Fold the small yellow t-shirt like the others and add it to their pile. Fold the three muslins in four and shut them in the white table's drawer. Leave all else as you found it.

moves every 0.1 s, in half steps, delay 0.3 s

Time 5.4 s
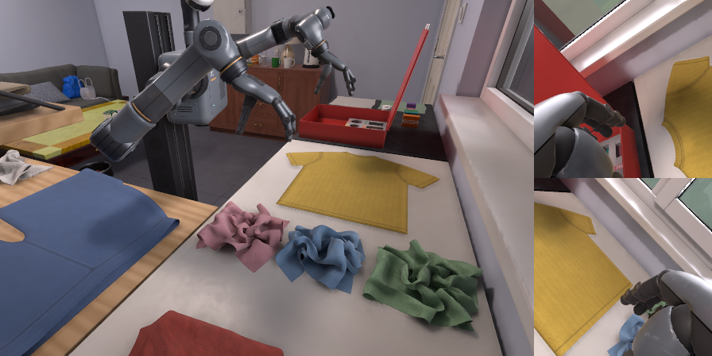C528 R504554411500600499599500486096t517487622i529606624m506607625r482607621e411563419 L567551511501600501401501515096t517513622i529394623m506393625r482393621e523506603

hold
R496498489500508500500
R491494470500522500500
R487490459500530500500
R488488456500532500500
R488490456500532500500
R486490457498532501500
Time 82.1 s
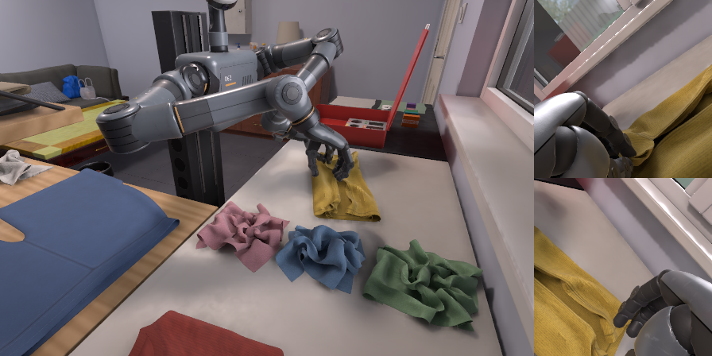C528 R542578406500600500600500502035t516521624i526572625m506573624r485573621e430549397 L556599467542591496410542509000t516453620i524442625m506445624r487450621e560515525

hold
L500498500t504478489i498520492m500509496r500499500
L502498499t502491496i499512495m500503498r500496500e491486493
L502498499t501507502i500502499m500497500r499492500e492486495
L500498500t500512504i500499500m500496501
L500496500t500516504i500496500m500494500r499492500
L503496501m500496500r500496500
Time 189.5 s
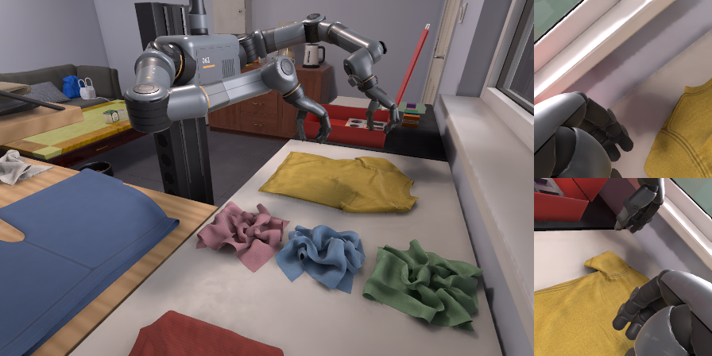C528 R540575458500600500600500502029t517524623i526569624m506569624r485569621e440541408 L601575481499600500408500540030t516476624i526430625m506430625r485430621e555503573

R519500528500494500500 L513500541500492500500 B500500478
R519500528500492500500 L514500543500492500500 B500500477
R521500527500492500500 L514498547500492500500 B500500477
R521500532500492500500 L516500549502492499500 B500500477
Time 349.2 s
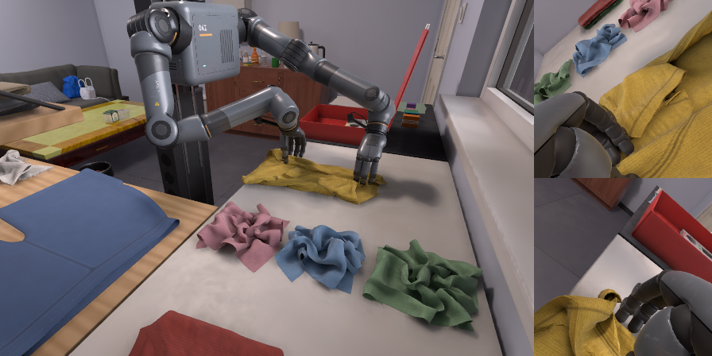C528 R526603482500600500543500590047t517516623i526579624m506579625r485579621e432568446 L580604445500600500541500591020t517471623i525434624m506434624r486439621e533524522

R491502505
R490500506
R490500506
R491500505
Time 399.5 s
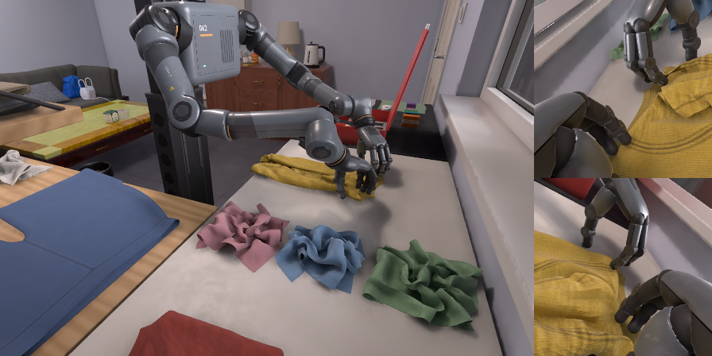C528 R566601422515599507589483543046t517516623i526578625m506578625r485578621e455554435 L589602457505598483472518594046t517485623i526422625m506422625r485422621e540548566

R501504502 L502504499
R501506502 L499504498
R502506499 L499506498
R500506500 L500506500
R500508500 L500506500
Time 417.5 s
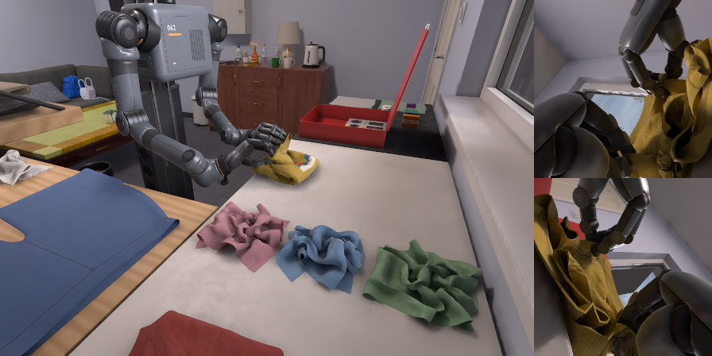C528 R509591452594509467529426560000t517545620i525560624m506562625r487554621e387576497 L518591485588510454525574563000t516452620i525440625m506441624r487446621e435575594

Rm500487494
R502500499
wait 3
R498500501
R498502501t504524488i498481492m500488495 L498502501t504480490i498519493m500508497r500499500
R497502502t503516493i499486495m500490496r500501500 Lt502496498i499510497m500504499r500496500
Rt501500500i500495498m500496498r500505500 L498502501t501510503i500502499m500499500r499494500
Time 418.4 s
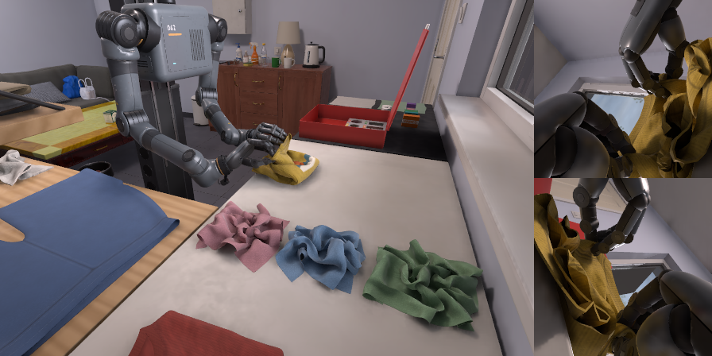C528 R509591452594509467529426561000t517545620i525559624m506562625r487554621e387576497 L518591485588510454525574563000t516452620i525440625m506441624r487446621e435575594

R498500501t500488503i500502500m500501499r499508500 L498500501t500517503i500497500m500495500r499492500
R498500501t500488503i500501500m500499499r500505500 L498500501t501515503i500499500m500498500r500497500
R497502502t500484502i501507500m500505500r499507500 L498500501t500514501i501493500m500494500r499494500
R497502502t500493500i500503500m500502500r500502500 L497502502t500504500i500497500m500498500r500498500
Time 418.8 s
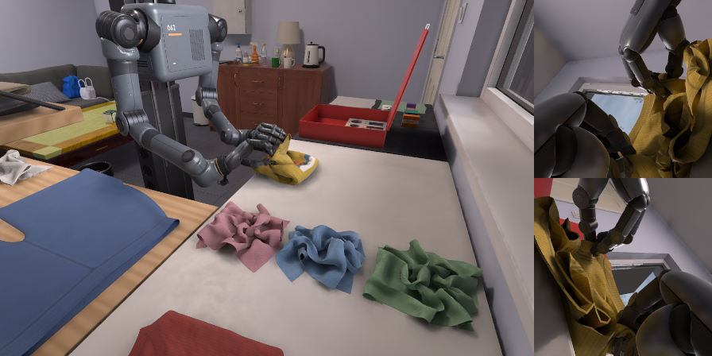C528 R509591452594509467529426560001t517543621i525559624m506561625r487557621e386576498 L518591486588510454525574563000t517458622i525442624m506441624r486442621e435575594

R489502502t500495500i500505500m500505500r500505500 L491502505t500503500i500495500m500496500r500495500
R481502504t500499500i500502500m500502500r500502500 L485502509t500501500m500497500e494498513
R478502506t500498500i500503500m500503500r500504500 L481502511t500502500i500497500m500497500r500496500e492498514
R478502506t500498500i500503500m500502500 L481502511t500503500i500498500m500497500e488496512
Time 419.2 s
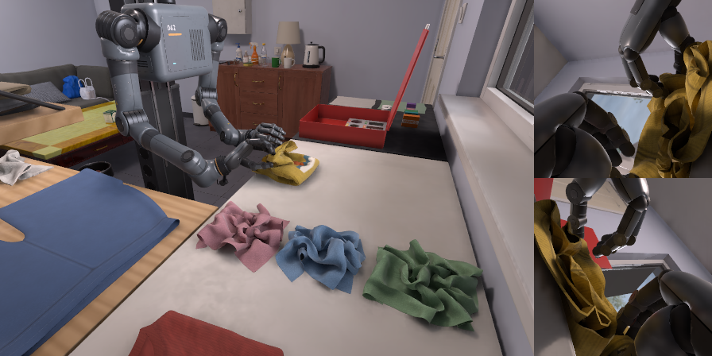C528 R508591452594509467529426561019t517528623i525564624m506564624r486564621e386576498 L517592486588510454525574563019t517472623i525436624m506436624r486436621e434574595

R478502506t500498500m500502500r500503500 L481502511i500498500r500498500e487496510
R480502505t500497500i500503500m500503500r500502500 L483502510t500503500i500498500m500498500r500498500e488496512
R481502507t500498500m500502500r500502500 L483504510i500498500
R478502506501500502500t500498500i500502500m500502500r500502500 L481502511t500502500i500498500m500498500r500498500
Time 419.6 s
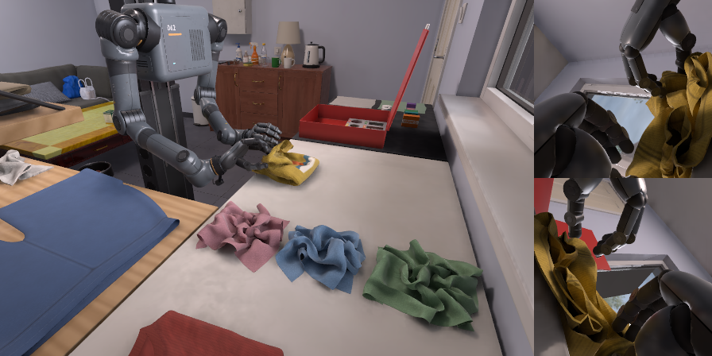C528 R503592454594509467529426561025t517526624i525567624m506567624r486568621e382575501 L513592488588510454525574563025t517474623i525433625m506432624r486432621e432574598

R474496507505502504500 L480498514501498506500
R467492508508502509500t500498500i500502500m500502500r500502500e454490509 L482492516503498512500t500502500i500498500m500498500r500498500
R466490509508500514500i500501500r500501500 L480490517502500515500
R466490506508500514500t500498500i500502500m500502500r500502500 L480490517503500517500t500502500i500498500m500498500r500498500
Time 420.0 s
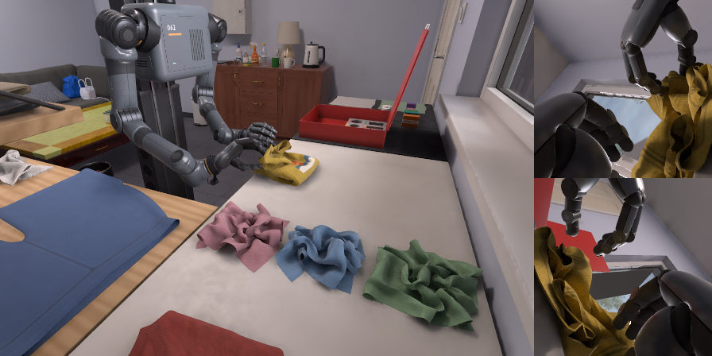C528 R499592455594511467530426560029t516524623i526570624m506570624r485570621e377574503 L509593491588511454524574563030t517476623i526430625m506430624r485430621e428572600

R466492506508502514500r500501500e445482491 L480490517503500517500
R466492506508502514500t500498500m500502500r500502500e438478479 L482490516504498514500t500502500i500498500m500498500r500498500
R466492506510502513500i500501500m500501500r500501500e443476478 L480492517504498514500i500499500
R468492505509500511500e452476487 L482492516504500514500
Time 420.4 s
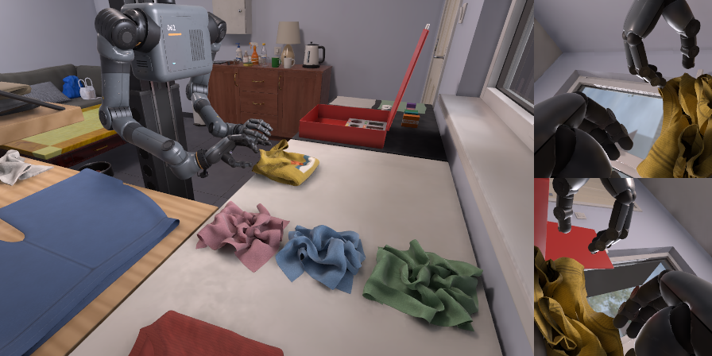C528 R491591457592522467538425555033t516522623i526572624m506572624r485572621e365571503 L504591495586522455515575565033t517478623i526428625m506428624r485428621e419569603

R481494504504500507500e474486495 L489496509
L498500504500500504500
R501500502
R500500500500500500500 L502500499500500500500
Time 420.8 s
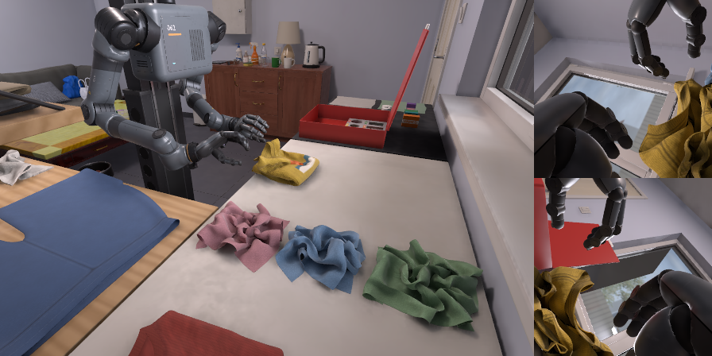C528 R484589458589533468545426550036t516521623i526573624m506573624r485573621e355566500 L500590498584532456507574567036t517480623i526427625m506427624r485426621e412565605

hold
hold
hold
hold
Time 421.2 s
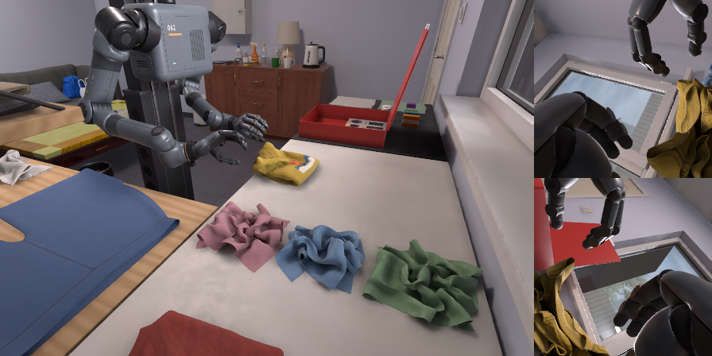C528 R484589459589533468545426549036t516521623i526573624m506573624r485573621e355566500 L500590498584533456506574567036t517480623i526427625m506427625r485426621e412565605

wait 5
R502494499503498510500t500497500i500503500m500503500r500503500 L502494499504502507500t500502500i500498500m500499500r500499500
R503488498509498518500 L503488498508502514500
R502490499506498513500i500502500 L503490498506502510500m500499500e496498505
R500496500 Le516506518
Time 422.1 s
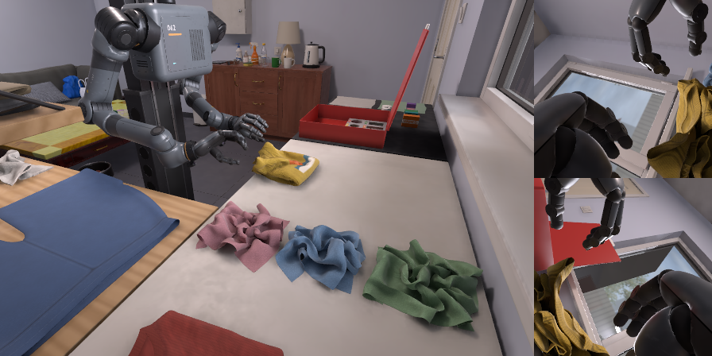C528 R484589459588534468546426549036t516521623i526573624m506573624r485573621e354566497 L500590498583534456506574567036t517480623i526427625m506427625r485426621e412565605

Le521508523
L501500502e520506521
Le521506520
Le522506522
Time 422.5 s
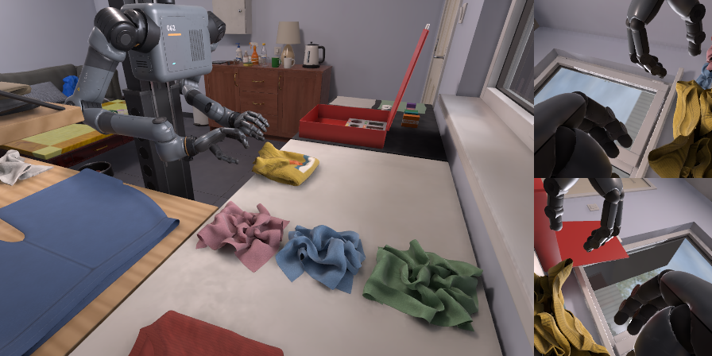C528 R485588458586542471551428548041t516518623i526576625m506576625r485576621e351563491 L501588498581540456502572570039t517481623i526425625m506425625r485425621e413565607

L499500498e525508522
Le531508524
Le537508527
Le545508531
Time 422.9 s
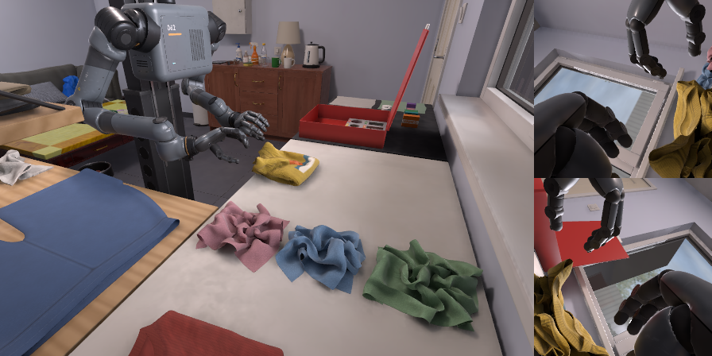C528 R485588458586542471551428548041t516518623i526576625m506576625r485576621e351564491 L501588498581540456502572570040t517481623i526425625m506425625r485425621e418566612

L500498500498500501500e557510533
L499500498e573508536
L499500498e590506537
Lm500499500r500499500e602502534
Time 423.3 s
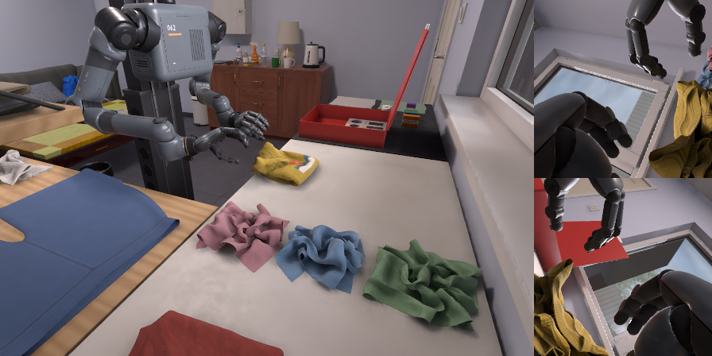C528 R485588459586542471551429548041t516518623i526576625m506576625r485576621e351564491 L501588498581540456502572570040t517481623i526425625m506425625r485425621e428568618

R502496499504500507500t501497500i500503500m500502500r500502500 L500498500504502507500t500502500i500499500m500498500r500498500e572498522
R503490498508498516500t501499500i500501500m500501500r500501500 L503492498508504514500t500501500m500499500r500499500e530496510
R504484500510496520500t500495500i500505500m500505500r500505500 L504486495509506518500t500503500i500497500m500497500r500497500
R504484500510496520500t500496500m500504500 L503486493509506518500m500498500
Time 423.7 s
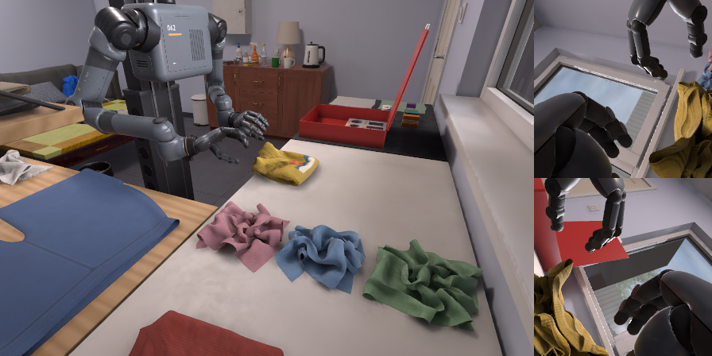C528 R485588459586543471552429547042t516518623i526576625m506576625r485576621e350563488 L501588498580540457502572570040t517481623i526425625m506425625r485425621e447569624

R508484502510496520500t500495500i500505500m500505500r500505500 L503486493509504518500t500503500i500497500m500497500r500497500
R507486500511496522500t500496500i500503500m500503500r500503500 L504486495509504518500
R504488495509498523500t500496500i500504500m500504500r500504500 L504488495510506520500t500503500i500497500m500497500r500497500
R504488495507498524500t500496500i500504500m500504500r500504500 L504486495510506520500e591480499
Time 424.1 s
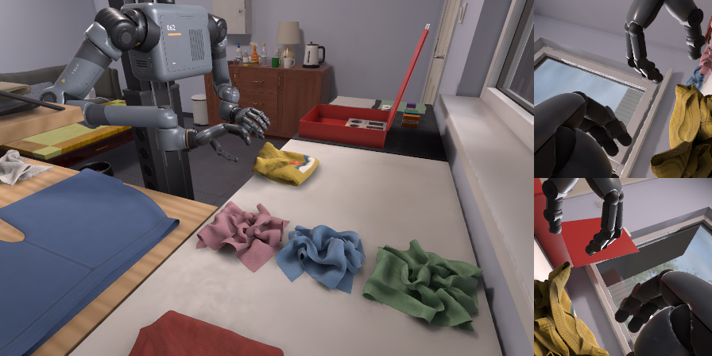C528 R486585459579557477561434544051t517513623i527581625m506581625r484581621e349545456 L501586497573553457495566575045t516484623i526422625m506422625r485422621e456568626

R507490496511500522500t500496500i500504500m500504500r500504500 L503490493505504520500t500503500i500497500m500497500r500497500e585478493
R510494497516506516500t500495500i500504500m500504500r500504500 L501496490497502523500e562482491
R510498501519512512500t500496500i500504500m500504500r500504500 L501500490494498525500t500503500i500497500m500497500r500497500e538490489
R511498503520514509500t500495500i500504500m500504500r500504500 L501500490494498525500
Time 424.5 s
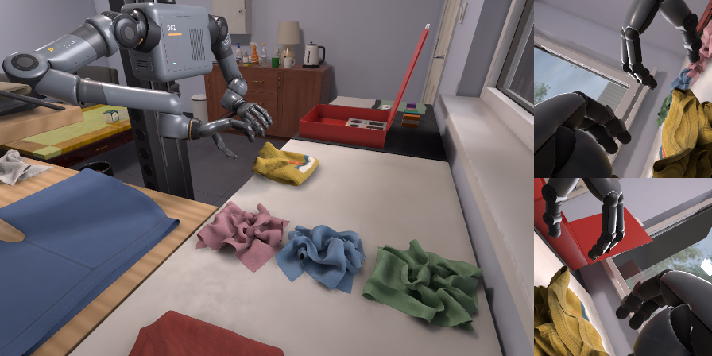C528 R487583459568571482571442540060t517509624i527585625m506585625r484586621e362521434 L502583496564566459489560579051t516487623i527419625m506419625r484419621e474564625

R512498504520514509500t500496500i500504500m500504500r500504500e530484484 L502500487493498523500t500503500i500497500m500497500r500497500
R512500504520514509500t500495500i500504500m500504500r500504500e535480484 L503500489491498524500
R514498503520512509500t500496500i500504500m500504500r500504500e536474483 L503502489491498524500t501503500i500497500m500497500r500497500
R515498505521512508500t500496500i500504500m500504500r500504500e546464479 L502500487493498523500m500498500e532488490
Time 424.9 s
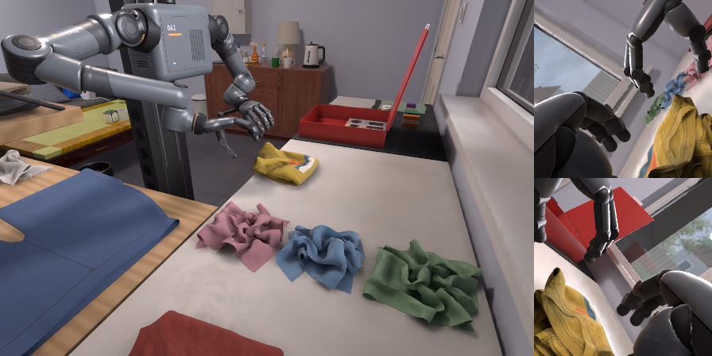C528 R489582459561579487579443525070t517503624i528590625m506590625r484590621e368517430 L502584493551574457477560577057t516490623i527416625m506416625r484416621e480563623

R514498503521514508500t500496500i500504500m500504500r500504500e558452479 L499500487493498523500t500503500i500497500m500497500r500497500e583460483
R513498502520514509500t500496500i500504500m500505500r500505500e565442480 L499502487493498523500m500498500e626424473
R513504502513516506500t500496500i500504500m500505500r500504500e557460487 L504508491491494517500t500503500i500498500m500498500r500498500e601432470
R514512503505520497500t500497500i500503500r500503500e541506494 L508514493491488505500e530484480
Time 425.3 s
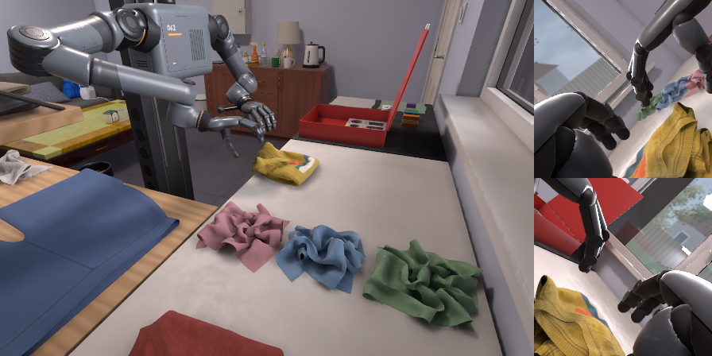C528 R492582460554584494584446507081t516498624i528595625m506595625r483595621e378509426 L502584490538580453465559573063t517493623i527413625m506413625r484413621e488559621

R511518507499524491500t501496500i500503500m500504500r500504500 L499516491492486498500t500503500i500498500m500498500r500498500
R511518510497526488500 L497516490491486493500t500502500
R512518509497526488500t501497499i500503500m500503500r500504500 L501518490491484493500t500502500i500498500m500498500r500498500
R514520508497526488500r500502500 L503518489491484493500
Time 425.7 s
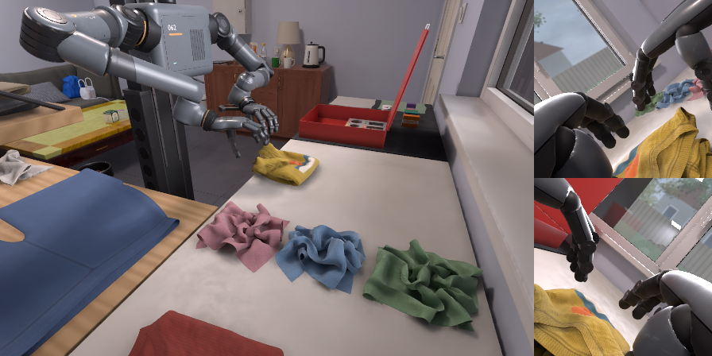C528 R495584461553585494584447491091t516493623i528600625m506601625r483600621e388508424 L503586488534580450455560566068t517495623i527411625m506411625r484411621e498554615

R513524506497520490500t500499500m500502500 L502524492494488494500
R507528503 L500530496
R501532502i500502499r500501500 L499536498
R502536503 L500538500
